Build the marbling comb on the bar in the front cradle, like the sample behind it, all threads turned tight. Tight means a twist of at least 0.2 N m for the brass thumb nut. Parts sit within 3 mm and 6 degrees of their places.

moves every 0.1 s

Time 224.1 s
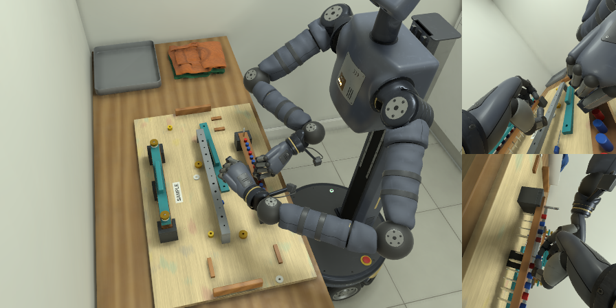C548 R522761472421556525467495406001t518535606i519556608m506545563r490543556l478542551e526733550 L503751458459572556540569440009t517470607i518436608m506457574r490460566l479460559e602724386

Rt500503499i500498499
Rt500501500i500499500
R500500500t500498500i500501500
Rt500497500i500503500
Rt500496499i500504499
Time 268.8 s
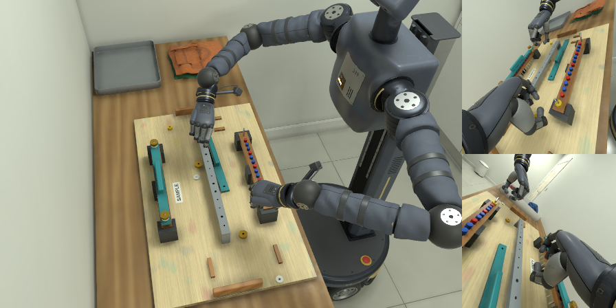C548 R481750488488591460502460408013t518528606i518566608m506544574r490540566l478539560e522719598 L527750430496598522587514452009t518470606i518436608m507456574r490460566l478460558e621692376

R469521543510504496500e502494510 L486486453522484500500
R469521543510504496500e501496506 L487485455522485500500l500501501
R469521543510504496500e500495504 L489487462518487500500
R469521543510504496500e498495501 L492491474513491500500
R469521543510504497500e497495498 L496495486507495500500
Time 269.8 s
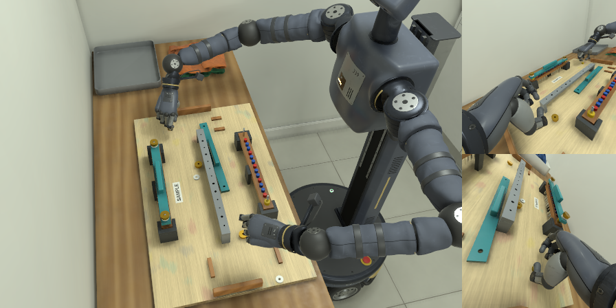C548 R449772533498600494486494401013t518527606i518567608m506544574r490540566l478539560e520715596 L521743408486583553595526485009t518470606i518436608m507456574r490460566l479461559e627691376

R488508516504502499500
R493505509
R497502505501500500500
R499500502501500500500
hold
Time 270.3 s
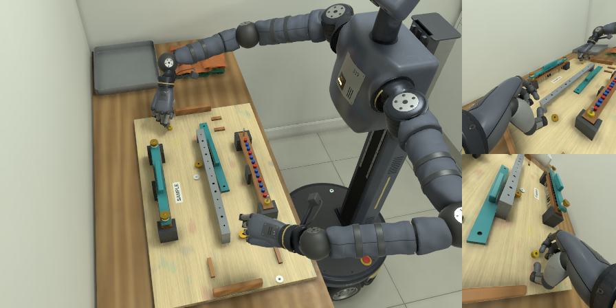C548 R446775538500600498484498401013t518527606i518567608m506544574r490540566l478539560e518714593 L521743408486584553595526485009t518470606i518436608m507456574r490460566l479461559e627691376

hold
hold
hold
R500505496
R499510492 L500500500
R499512491
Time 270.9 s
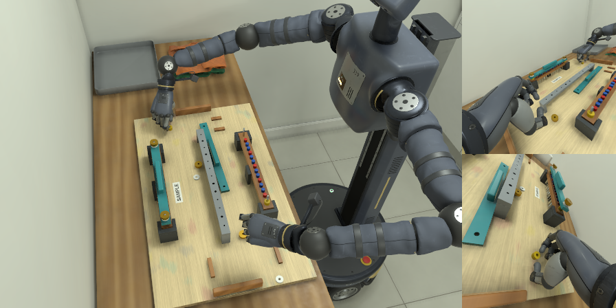C548 R446777537500600498484498401013t518527606i518567608m506544574r490540566l478539560e518715591 L521742408486584553595526484009t518470606i518436608m507456574r490460566l479461559e627691376

R499510493
R500508497
R501507499
hold
R500501500
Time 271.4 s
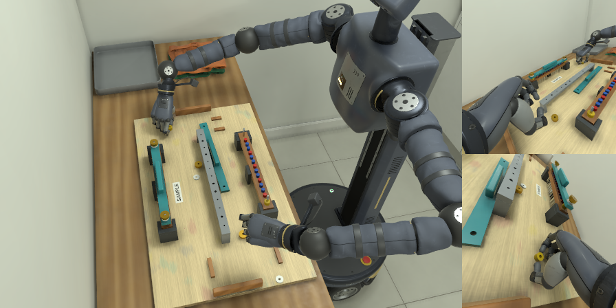C548 R445781535499600498484498401013t518527606i518566607m506544574r490540566l478539560e518717588 L521742408486584553595526484009t518470606i518436608m507456574r490460566l479461559e627691376

hold
hold
Rt500505500i500495500
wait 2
Ri501495500
hold
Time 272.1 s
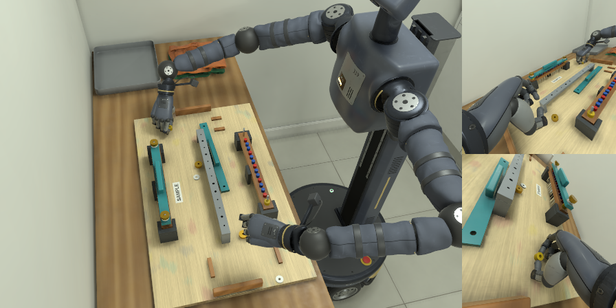C548 R445781535499600498484498401007t518531606i518562608m506544574r490540566l478539560e518717588 L521743408486584553595526484009t518470606i518436608m507456574r490460566l479461559e627691376

Rt500498499i500499499
Rt500502498i500497498m500500498r500500498l501500498
Rt501506497i501495497m500500497r500500497
R500498500t501505498i501497498m500500497l501501497
R500493500t500503500i500497500m500500497r500500497
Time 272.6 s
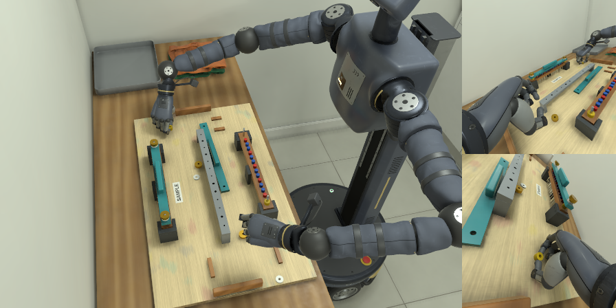C548 R445781535500600498484498401005t518532605i518560607m506544571r490540564l479539558e518717588 L521743408486584553595526484009t518470606i518436608m507456574r490460566l479461559e627691376

R500489500m500500497r500500497l501500497
R500486500i500496499m500500497l500500498
R500488500t500503499i501495498m500500497r500500497l500500498
hold
Rt500504498m500500497r500501498l500501498
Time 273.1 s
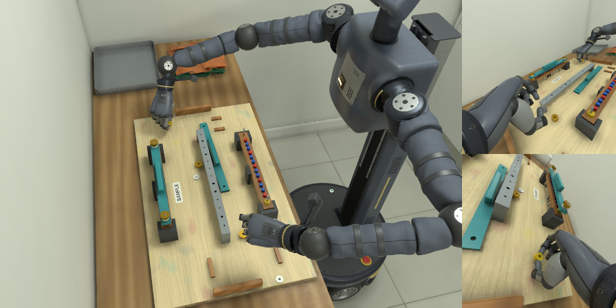C548 R445775535499600498484498401005t518532606i518560608m507544567r490540560l479540554e518715590 L521743408486584553595526484009t518470606i518436608m507456574r490460566l479461559e627691376

hold
hold
Rr500501499l500501499
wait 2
R503496499
R508492498500501500500e502495513
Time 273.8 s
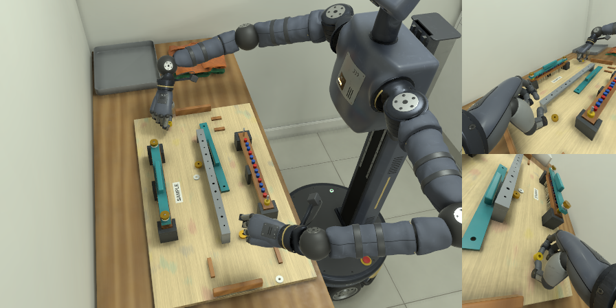C548 R445775535500600498484498401004t518533606i518560608m507544565r490542558l478542552e518715591 L521743408486584553595526484009t518470606i518436608m507456574r490460566l479461559e627691376

R520486494500503500500
R534480490500505499500
R545478486499506499500
R550479484498506499500t501504498i501494497m500501499r500501499
R553480482498506499500t501505498l500500499e515488531
